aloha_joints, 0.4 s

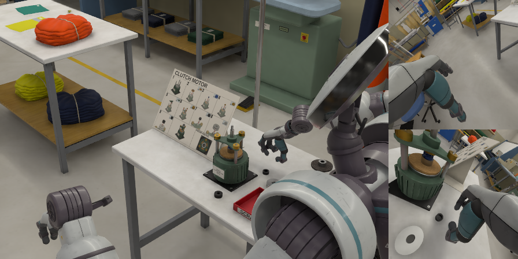R joints 97 77 -97 98 54 -37 46, 697 -539 823, -2 -1 -100, 100 -10 -1, 24, tips 24 27 134, 25 89 135, 9 55 93. L joints 40 39 11 121 41 -99 11, 635 436 1001, 0 0 -100, -100 0 0, 119, tips 21 14 152, 30 -130 154, 6 -130 154. Torso joints 468. Base. Camera -319 856 1924, 63 -60 -49, -69 -73 0
[0.692, 0.681, 0.198, 2.104, 0.714, -1.726, 0.192, 1.00, 0.021, 0.014, 0.152, 0.030, -0.130, 0.154, 0.006, -0.130, 0.154, 1.691, 1.347, -1.695, 1.710, 0.951, -0.654, 0.800, 0.20, 0.024, 0.027, 0.134, 0.025, 0.089, 0.135, 0.009, 0.055, 0.093, 0.468, 0.000, 0.000, 0.000]

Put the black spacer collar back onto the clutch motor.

[0.691, 0.681, 0.198, 2.104, 0.714, -1.726, 0.192, 1.00, 0.021, 0.013, 0.152, 0.030, -0.130, 0.154, 0.006, -0.130, 0.154, 1.641, 1.318, -1.711, 1.649, 0.986, -0.544, 0.701, 0.20, 0.024, 0.027, 0.133, 0.025, 0.089, 0.135, 0.009, 0.055, 0.093, 0.468, 0.000, 0.000, 0.000]
